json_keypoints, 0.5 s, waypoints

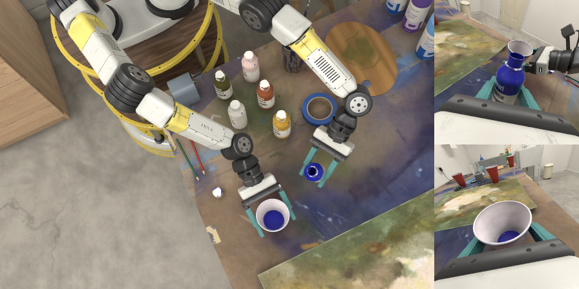R 893 121 58, 88 5 -48, 5 -100 0, 95. L 824 273 113, 38 -68 -63, -88 -48 -1, 53. Camera 1140 37 1517, -36 2 -93, 40 91 -14
{"right": {"points": [788.3, 115.4, 115.7, 890.3, 178.2, 57.7, 896.3, 63.4, 58.0]}, "left": {"points": [777.9, 354.1, 188.3, 791.7, 255.5, 112.1, 855.4, 290.6, 113.0]}}

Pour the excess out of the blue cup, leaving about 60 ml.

{"right": {"points": [788.6, 115.7, 116.3, 890.6, 175.3, 57.8, 896.1, 66.4, 57.9]}, "left": {"points": [777.6, 353.3, 188.7, 794.0, 256.2, 112.1, 853.9, 289.2, 113.6]}}
